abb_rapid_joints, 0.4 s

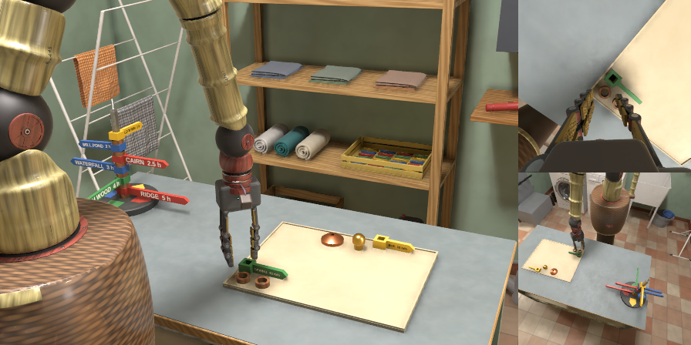R joints 35 24 48 94 0 15 -61, 411 -268 901, 0 0 -100, 44 -90 0, 46. Torso joints 402. Base. Camera -784 -541 1619, 90 17 -39, 17 -99 -4
MoveAbsJ [35.3,24.0,47.5,93.7,0.0,14.7,-61.4], vmax, fine, tool0;
g_MoveTo 45.8;
Set_torso [402.4];
Set_base [0.0,0.0,0.0];

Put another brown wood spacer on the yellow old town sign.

MoveAbsJ [35.3,28.6,48.7,90.5,0.0,12.2,-61.4], vmax, fine, tool0;
Set_base [-0.1,0.0,0.0];
